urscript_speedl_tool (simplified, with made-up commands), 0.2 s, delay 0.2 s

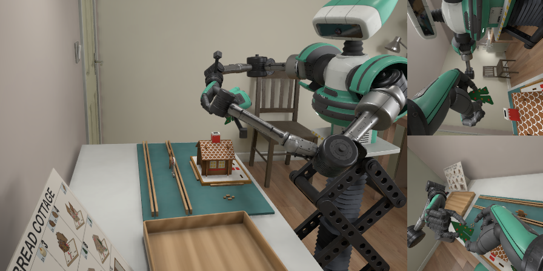R 82 317 1241, 59 44 -68, -81 25 -54, 34, tips 15 13 124, 15 80 125, 6 44 74, -10 40 66, -22 40 59. L 112 317 1193, -22 54 81, -81 37 -47, 14, tips 14 -26 124, 15 -66 125, 6 -45 62, -10 -43 56, -22 -42 51. Base. Camera 1387, 1 32 95, 100 -5 0

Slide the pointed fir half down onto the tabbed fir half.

right: speedl(in_tool([-0.003, 0.000, -0.003, 0.00, 0.00, 0.00]), a=5)
right: rq_move(167)
right: set_thumb([0.000, 0.007, 0.000])
right: set_index([0.000, -0.010, -0.001])
right: set_middle([0.000, 0.000, 0.000])
right: set_ring([0.000, 0.000, 0.000])
right: set_little([0.000, 0.000, 0.000])
left: speedl(in_tool([0.000, 0.000, 0.000, 0.01, 0.00, 0.03]), a=5)
left: rq_move(255)
left: set_thumb([0.000, 0.000, 0.000])
left: set_index([0.000, 0.000, 0.000])
left: set_middle([0.000, 0.000, 0.000])
left: set_ring([0.000, 0.000, 0.000])
left: set_little([0.000, 0.000, 0.000])
set_base([0.000, 0.000, 0.00])
